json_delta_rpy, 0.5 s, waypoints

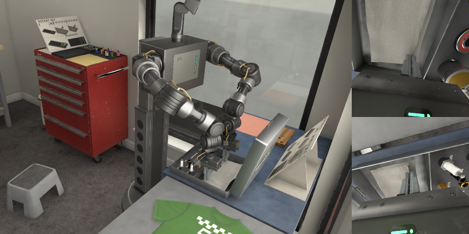R 516 -243 28, 0 6 -100, -99 -15 -1, 2. L 489 -55 28, 1 -5 -100, -99 -15 0, 2. Base. Camera 1135 -1215 916, -58 67 -45, 73 68 7

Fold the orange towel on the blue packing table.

{"right": {"position": {"x": -2.5, "y": -0.4, "z": 1.4}, "rotation": {"roll": -0.1, "pitch": 0.4, "yaw": -0.7}, "grip": 0.11}, "left": {"position": {"x": -2.7, "y": -0.3, "z": 1.4}, "grip": 0.15}}
